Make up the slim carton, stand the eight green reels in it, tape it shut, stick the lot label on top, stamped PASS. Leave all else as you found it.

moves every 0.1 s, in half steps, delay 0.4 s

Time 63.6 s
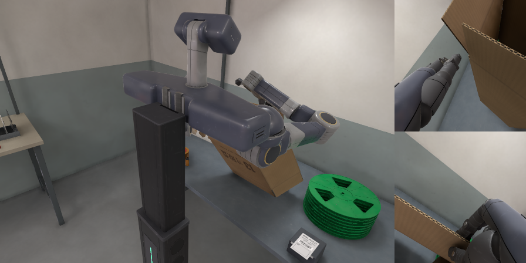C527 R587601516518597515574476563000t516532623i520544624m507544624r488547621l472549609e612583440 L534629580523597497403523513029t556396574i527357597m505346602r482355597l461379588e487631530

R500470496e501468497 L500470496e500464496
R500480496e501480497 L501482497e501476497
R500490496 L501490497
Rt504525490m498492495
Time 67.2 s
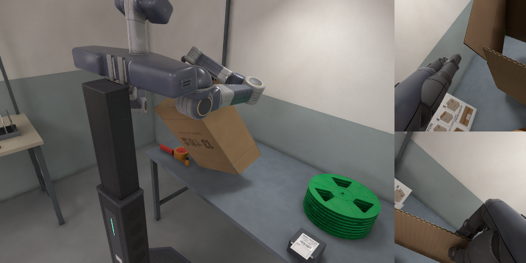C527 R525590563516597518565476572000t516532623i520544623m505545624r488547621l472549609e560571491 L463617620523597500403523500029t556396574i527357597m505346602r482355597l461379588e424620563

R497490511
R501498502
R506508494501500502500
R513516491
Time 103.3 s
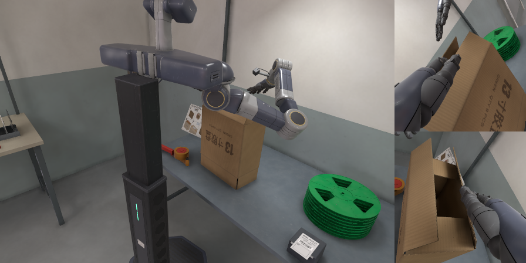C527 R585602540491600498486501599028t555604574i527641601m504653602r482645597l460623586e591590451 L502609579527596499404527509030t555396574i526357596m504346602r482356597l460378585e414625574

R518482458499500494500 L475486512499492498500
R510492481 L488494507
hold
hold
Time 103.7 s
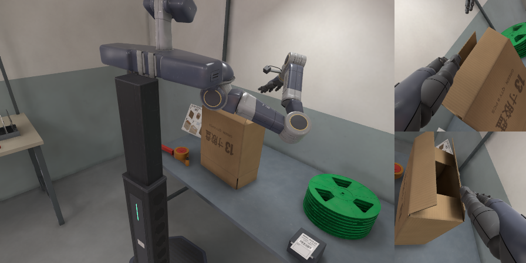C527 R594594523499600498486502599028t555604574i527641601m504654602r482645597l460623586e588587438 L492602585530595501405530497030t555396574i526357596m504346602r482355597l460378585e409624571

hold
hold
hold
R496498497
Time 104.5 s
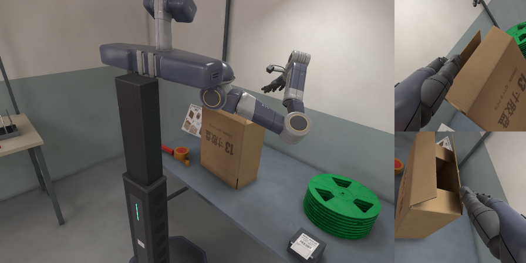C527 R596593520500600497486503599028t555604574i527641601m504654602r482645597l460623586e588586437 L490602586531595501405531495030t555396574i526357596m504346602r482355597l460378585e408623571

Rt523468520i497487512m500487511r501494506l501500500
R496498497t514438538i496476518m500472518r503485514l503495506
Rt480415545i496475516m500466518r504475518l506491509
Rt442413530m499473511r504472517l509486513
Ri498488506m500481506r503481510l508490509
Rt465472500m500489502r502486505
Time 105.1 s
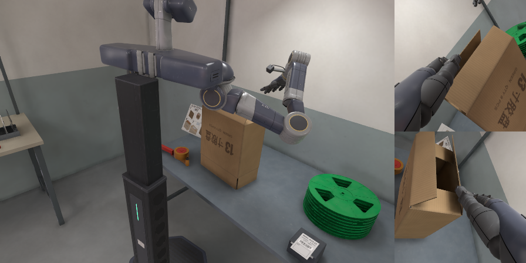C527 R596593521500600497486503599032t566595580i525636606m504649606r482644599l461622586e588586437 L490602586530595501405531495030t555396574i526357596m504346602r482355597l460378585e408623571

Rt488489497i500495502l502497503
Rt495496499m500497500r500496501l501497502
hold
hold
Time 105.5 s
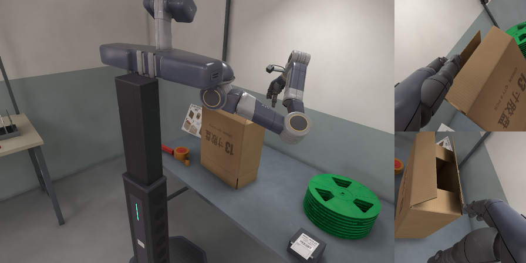C527 R596593520500600497486503599096t528498626i521611622m504613624r487614620l470609599e588586437 L490602586531595501405531495030t555396574i526357596m504346602r482355597l460378585e408623571

hold
B500504499
B499510496
B497516493
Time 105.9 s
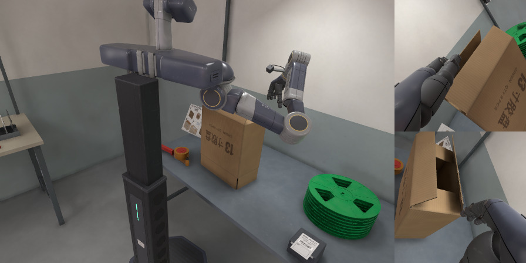C527 R596593520500600497486503599096t515488623i521605624m504606625r488607621l472604602e588586437 L490602586531595501405531495030t555396574i526357596m504346602r482355597l460378585e408623571

B496522491
B495529488
B494536485
B493541483
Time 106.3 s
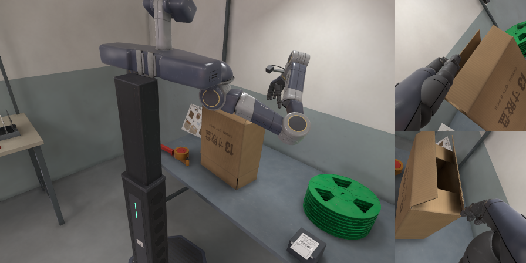C527 R594593520500600497487503599096t515488623i521606624m504606625r487607622l472604602e584586437 L489602587530595501405530497030t555396574i526357596m504346602r482355597l460378585e406623573

B492546481
B491550478
B491555476
B491559475
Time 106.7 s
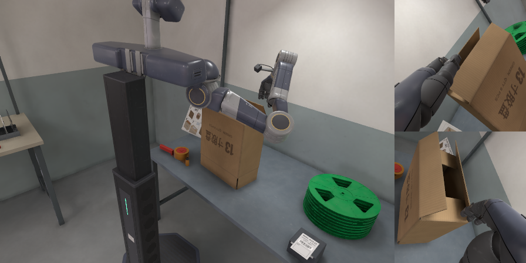C527 R583593522500600497491503600096t515488623i521606624m504606625r487607622l472604602e573586439 L481602593530595500405530500030t555396574i526357596m504346602r482355597l460378585e399623580

B490562474
B489565473
B489567472
B490568471
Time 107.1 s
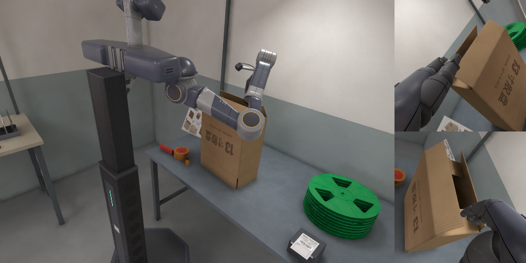C527 R562593525500600497499503600096t515488623i521606624m504606625r487607622l472604602e543586444 L466602604530595497405530508030t555396574i526357596m504346602r482355597l460378585e382623600

B490569471
B489570471
B489569471
B489568471
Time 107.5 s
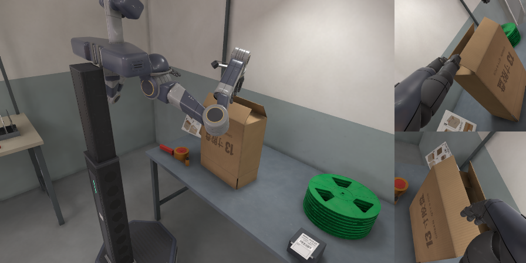C527 R542593531500600497506503600096t515488623i521606624m504606625r487607622l472604602e521586450 L452602617530595495406531515030t555396574i526357596m504346602r482355597l460378585e370623615

B489566472
B490564473
R499500498 B491560474
B491557475
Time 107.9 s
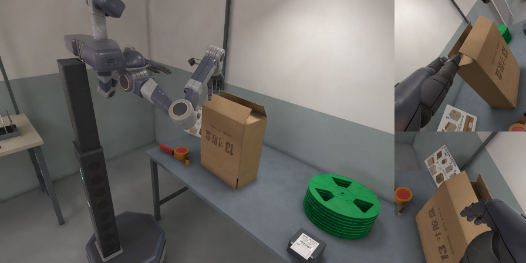C527 R516593541499600497516503599096t515488623i521606624m504606625r487607622l472604602e484586463 L435602635529595492408531524030t555396574i526357596m504346602r482355597l460378585e353623645

B491553477
L500498496 B492549480
B493543482
B493538484
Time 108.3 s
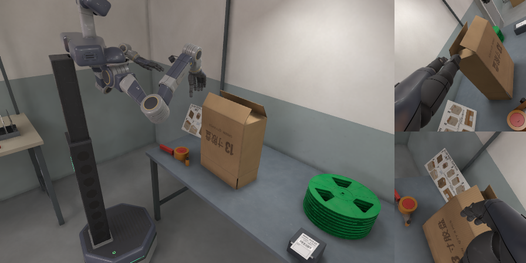C527 R496593550499600497524503597096t515488623i521606624m504606625r487607622l472604602e458586475 L424602650529595489410531531030t555396574i526357596m504346602r482355597l460378585e342623666

B494532486
B495526489
B497519492
B498513494
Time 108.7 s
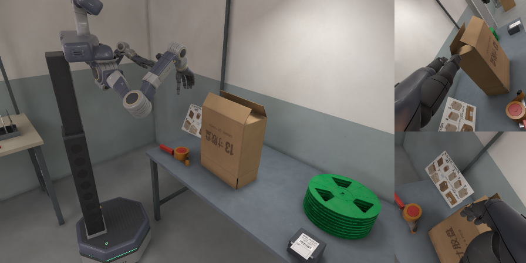C527 R482593558499600497530503595096t515488623i521606624m504606625r487607622l472604602e440586485 L416602662528595488412531536030t555396574i526357596m504346602r482355597l460378585e335623683

B499507497
B500506498
B500514495
B501527488
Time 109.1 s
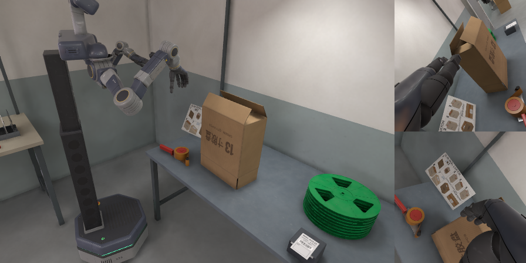C527 R476593562499600497532503595096t515488623i521606624m504606625r487607622l472604602e432586490 L412602668528595487413531539030t555396574i526357596m504346602r482355597l460378585e333623691

B501540483
B501550480
B502556478
B502557477
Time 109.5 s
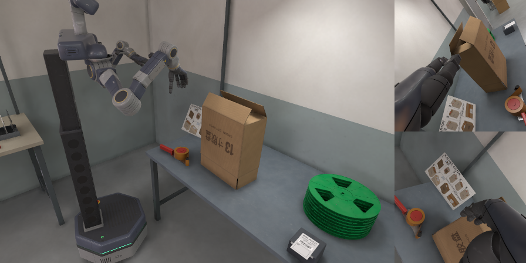C527 R475594562498600498534503594096t515488623i521606624m504606625r487607622l472604602e427586494 L413601669527595487414530541030t555396574i526357596m504346602r482355597l460378585e332623697

B502554478
B502548480
B502538483
B501527488
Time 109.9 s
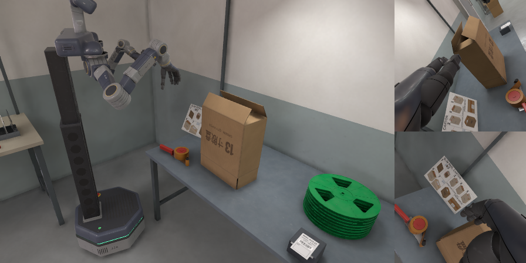C527 R463592577499600497539503592096t515488623i521606624m504606625r487607622l472604602e416586506 L407602687527595485416531545030t555396574i526357596m504346602r482355597l460378585e330624713

B500514494
B501506498
B502507497
B505516493
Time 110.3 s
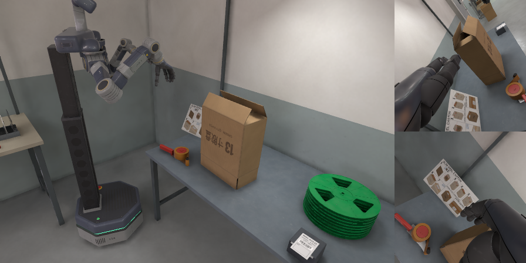C527 R455593588499600497545504589096t515488623i521606624m504606625r487607622l472604602e402586521 L406602702526595483419531550030t555396574i526357596m504346602r482355597l460378585e330623733

B508526488
B510534485
B512541482
B514548479
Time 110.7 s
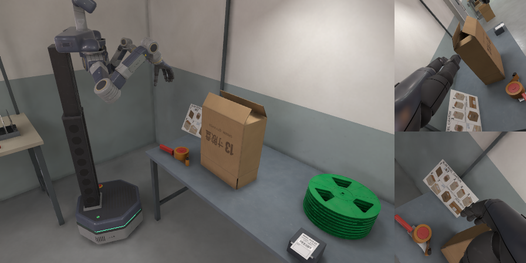C527 R454593588498600498546503589096t515488623i521606624m504606625r487607622l472604602e399586527 L407601703525595484420530552030t555396574i526357596m504346602r482355597l460378585e331623740

L496498497502500499500 B517553476
B518557474
L499500498 B519560473
B520563472
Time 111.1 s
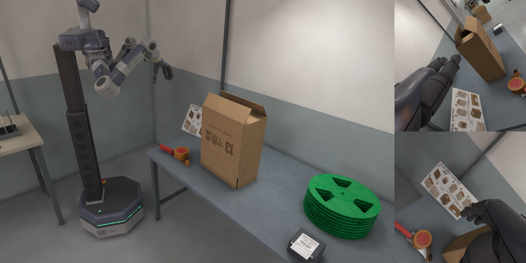C527 R451593603498600497551503586096t515488623i521606624m504606625r487607622l472604602e393586542 L410602720525595482423531555030t555396574i526357596m504346602r482355597l460378585e336623758

B521565471
B521566470
B521565470
B520563471
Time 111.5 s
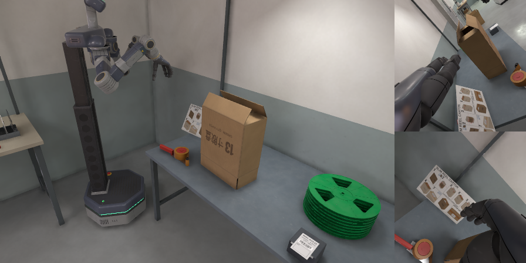C527 R449593619498600498558503582096t515488623i521606624m504606625r487607622l472604602e386586564 L417602739523595481428530562030t555396574i526357596m504346602r482355597l460378585e347623785

B519560473
B517557475
B516552477
B514546479
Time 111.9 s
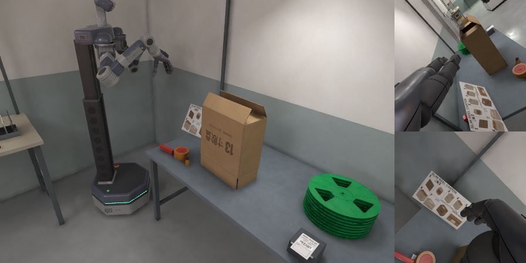C527 R448593637498600497564503577096t515488623i521606624m504606625r487607622l472604602e381586583 L426602759522595479433530568030t555396574i526357596m504346602r482355597l460378585e358623806

B513540482
B510533485
B508525489
B505516492
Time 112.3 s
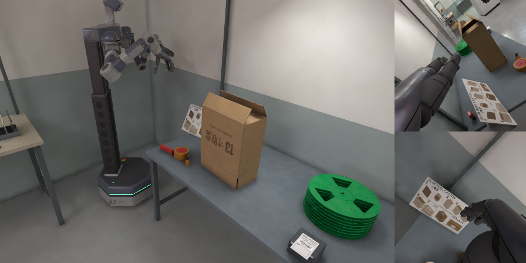C527 R448593655498600497570503571096t515488623i521606624m504606625r487607622l472604602e376586610 L437602779520595477439531573030t555396574i526357596m504346602r482355597l460378585e375623834

B502508496
hold
hold
hold
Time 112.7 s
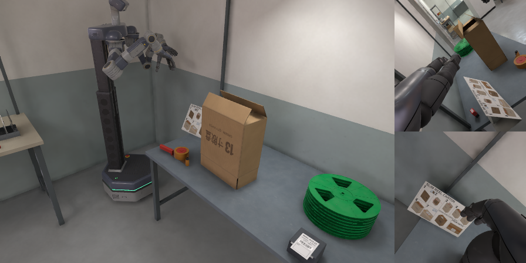C527 R449593663498600497573504569096t515488623i521606624m504606625r487607622l472604602e376586619 L442602787519595476441531575030t555396574i526357596m504346602r482355597l460378585e381623843

hold
hold
hold
hold
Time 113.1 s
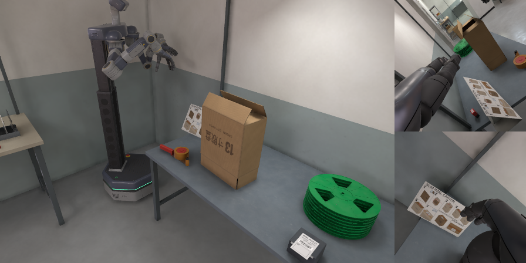C527 R448593662498600498573503568096t515488623i521606624m504606625r487607622l472604602e375586621 L441602786519595476442530575030t555396574i526357596m504346602r482355597l460378585e382623845

hold
hold
hold
R498504501 L498504501
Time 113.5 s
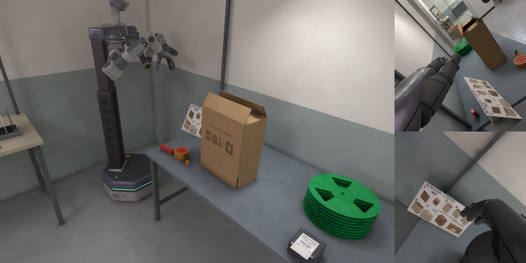C527 R449593663498600498573503568096t515488623i521606624m504606625r487607622l472604602e375586621 L442602787519595476442530575030t555396574i526357596m504346602r482355597l460378585e382623845

R499514503e503514501 L498514501e502514499
R496528502e502530499 L498528501e504530503
R496540502e502542499 L498542501e501542502
R498550501e501548502 L498550501e494550494
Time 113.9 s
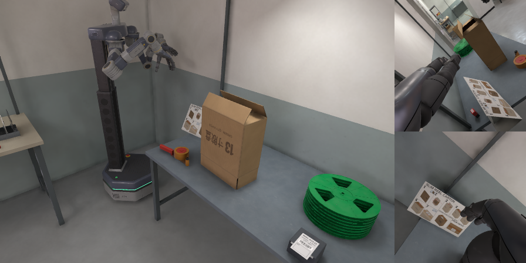C527 R448593662498600498573503568096t515488623i521606624m504606625r487607622l472604602e375587621 L442602786519595476442530575030t555396574i526357596m504346602r482355597l460378585e382624845

R498550501e499548503 L496548502e493548492
R497542499e500542500 L496542502e498542496
R497536499e502538499 L496538502e501538502
R496538502e502540499 L498540501e501540502
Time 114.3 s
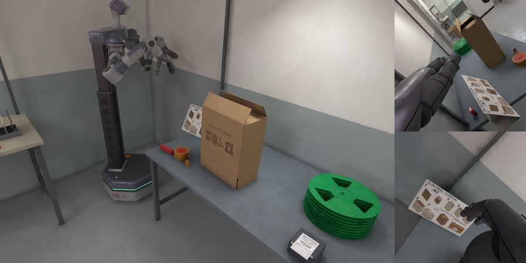C527 R449602663498600498573503568096t515488623i521606624m504606625r487607622l472604602e375595621 L442611786519595476442530575030t555396574i526357596m504346602r482355597l460378585e381632844

R496538502e503540501 L498538501e504538503
R498540501e502540499 L498540501e502540499
R498538501e502538499 L498540501e502540499
R498538501e502538499 L496538502e503540501
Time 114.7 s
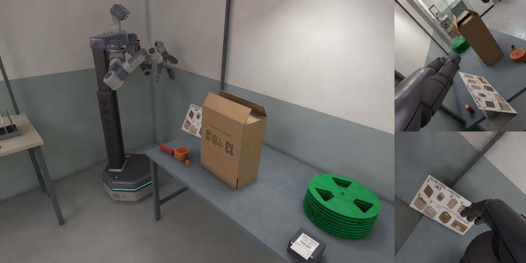C527 R448610662498600498573503568096t515488623i521606624m504606625r487607622l472604602e375602621 L442619786519595476442530575030t555396574i526357596m504346602r482355597l460378585e381639843

R498530501e504534500 L496530502e508532510
R496518502e506522499 L498518501e510520510
R496504502
hold
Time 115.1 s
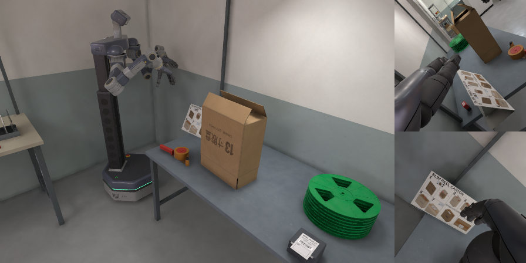C527 R449621663498600498573503568096t515488623i521606624m504606625r487607622l472604602e375613621 L442629786519595476442530575030t555396574i526357596m504346602r482355597l460378585e381651843

L496500500
hold
hold
R500500500
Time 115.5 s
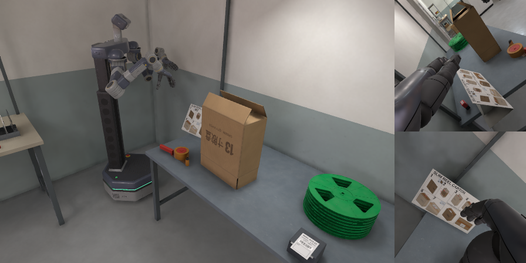C527 R449623663498600498573503568096t515488623i521606624m504606625r487607622l472604602e376616621 L442632786519595476442530575029t555396574i526357596m504346602r482355597l460378585e382653845

R504500498500502500500
R508500493502508499500e506508503
R514500488502514499500e510516506
R522502481502520499500e516520509
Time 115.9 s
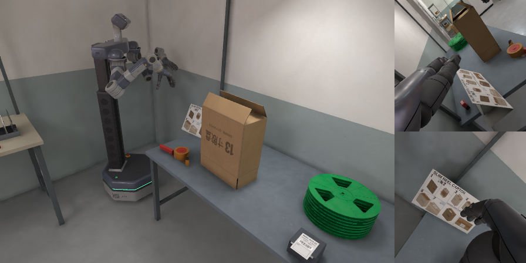C527 R448623663498600498573503568096t515488623i521606624m504606625r487607622l472604602e375616621 L442632786519595476442530575029t555396574i526357596m504346602r482355597l460378585e382653845

R532502475504526498500e520522512
R538504470505532497500e522528515
R540510464506538499500e527532520
R540516457508544502500e529536523
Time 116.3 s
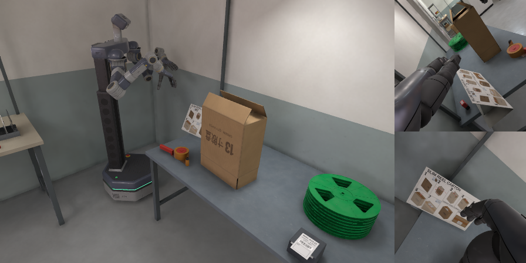C527 R452623660498600499579502561096t515488623i521606624m504606625r487607622l472604602e378619622 L442632786519595476442530575029t555396574i526357596m504346602r482355597l460378585e382653845

R542522452511548503500e532540528
R543532449513554507500e532544533
R540544444513558511500e532544537
R534556442514562513500e532546542
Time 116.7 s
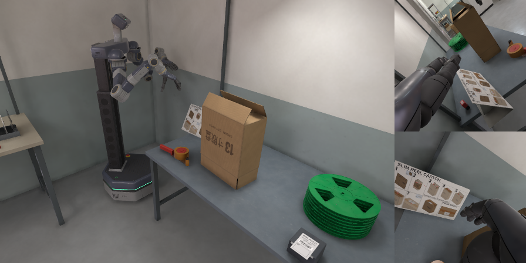C527 R460625653499600504592500540096t515488623i521606624m504606625r487607622l472604602e381624625 L442632786519595476442530575029t555396574i526357596m504346602r482355597l460378585e382653845

R526572444516566516500e528550546
R517588447516568521500e526550552
R506600453514570525500e524550555
R498612462511572528500e521548559
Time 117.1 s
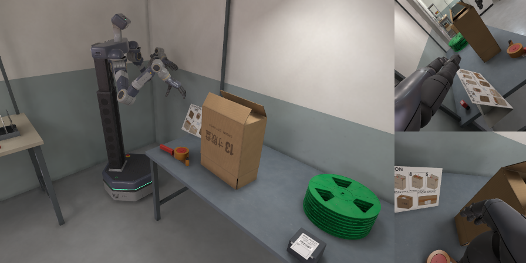C527 R470635640496598518600506493096t515488623i521606624m504606625r487607622l472604602e390636634 L442632786519595476442530575029t555396574i526357596m504346602r482355597l460378585e382653845

R490620474510576531500e518546561
R482624485506578531500e515544565
R477622496500578530500e512542567
R478612505494578526500e507536567
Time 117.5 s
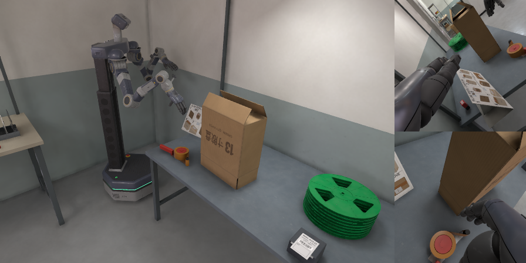C527 R473653631492595531584523451096t515488623i521606624m504606625r487607622l472604602e394644643 L442632786519595476442530575029t555396574i526357596m504346602r482355597l460378585e382653845

R479598512488574520500e505530563
R483584514483566514500e501526556
R483570514480560509500e498522551
R483558511477554504500e497518545
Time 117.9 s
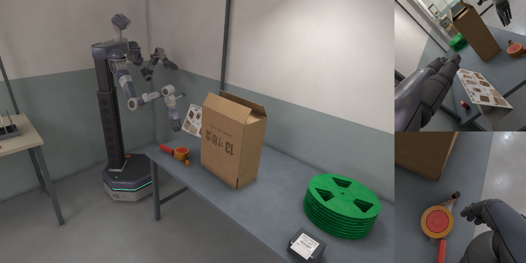C527 R469683629493591540529541413096t515488623i521606624m504606625r487607622l472604602e398655660 L442632786519595476442530575029t555396574i526357596m504346602r482355597l460378585e382653845

R482550510474546503500e494516540
R482542508475540500500e494514535
R483536507476536497500e493510533
R485528506477530496500e495508528
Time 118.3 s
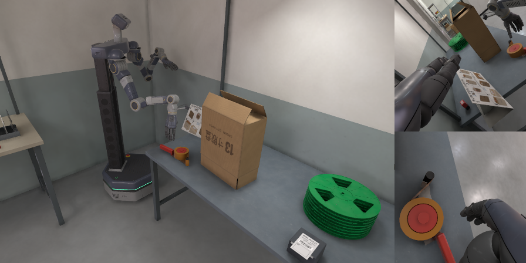C527 R466698631501595530487530406096t515488623i521606624m504606625r487607622l472604602e398660669 L442632786519595476442530575029t555396574i526357596m504346602r482355597l460378585e382653845

R485522506479524495500e495508523
R486518503480520497500e494508519
R488514502484516495500e496504514
R492510502488512495500e497504511
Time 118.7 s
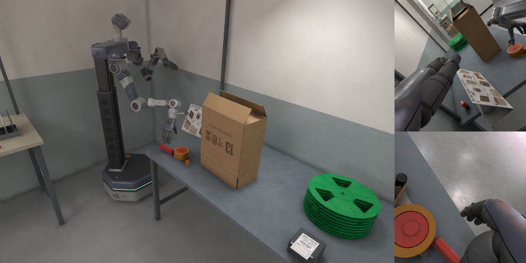C527 R462708632508599508457511410096t515488623i521606624m504606625r487607622l472604602e396663679 L442632787519595476442530575029t555396574i526357596m504346602r482355597l460378585e382653845

R494506501492508498500
R496502500
R497500499
hold
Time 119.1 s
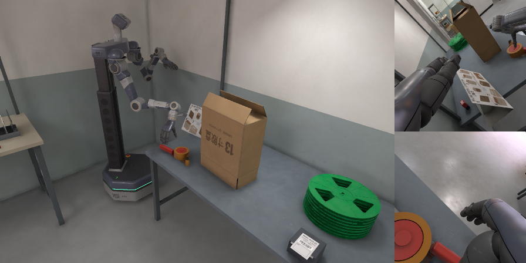C527 R460711632512599495446502416096t515488623i521606624m504606625r487607622l472604602e394665682 L442632787519595476442530575029t555396574i526357596m504346602r482355597l460378585e382653845

hold
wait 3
R499498498
hold
hold
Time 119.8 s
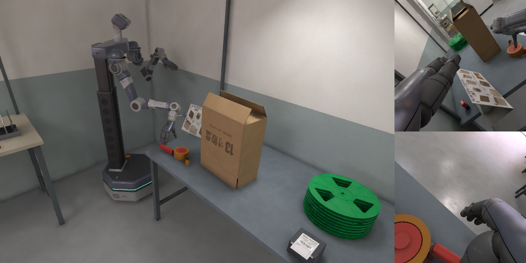C527 R460712632511599493445500416096t515488623i521606624m504606625r487607622l472604602e394665682 L442632787519595476442530575029t555396574i526357596m504346602r482355597l460378585e382653845

R499502498t500502501i500499501m500499500r500499500
R499512498t500511501i500486501m500490500r500491500l500494504
R497524499t500513501i500484501m500488500r500488500l501491505
R497544499t500512500i500487500m500488500r500488500
R497560499497500499500t500510500m500488500r500488500l501493503
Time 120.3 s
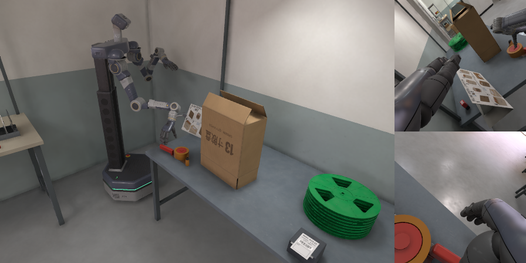C527 R460712632511599493445500416096t515489623i521606624m504606625r487607622l472604602e394665682 L442632787519595476442530575029t555396574i526357596m504346602r482355597l460378585e382653845

R497562499t500506500i500496500m500495500r500495500l500492503
R498554501t500504500m500495500r500495500l500497501
R500542500t500504500i500497500m499500500l500496501
R497536499t500510500i500495500m500498500r500493500l500494501
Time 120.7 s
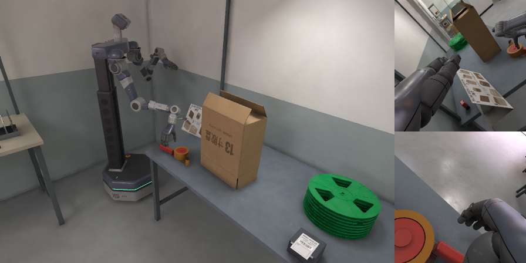C527 R460721631511599492445500416072t515504624i521589625m504592625r488592622l473595607e394665682 L442632787519595476442530575029t555396574i526357596m504346602r482355597l460378585e382653845

R497528499t500504500i500494500m500495500r500495500l500493501
R497518499t500504500i500494500r500495500l500494500
R500508500t500503500i500495500m500495500r500495500l500496500
Ri500495500m500495500r500495500l500496500
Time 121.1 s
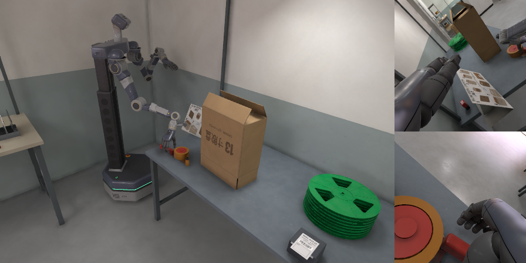C527 R460731631511599492445499416063t515509624i521586625m504588625r488587622l473589609e395664682 L442632787519595476442530575029t555396574i526357596m504346602r482355597l460378585e382653845

Rt500503500i500495500m500495500r500495500l500496500
Rt500503500i500495500m500495500r500495500l500496500
Rt500504500i500495500m500495500r500495500l500496500
Rt500504500i500496500m500495500r500495500l500496500
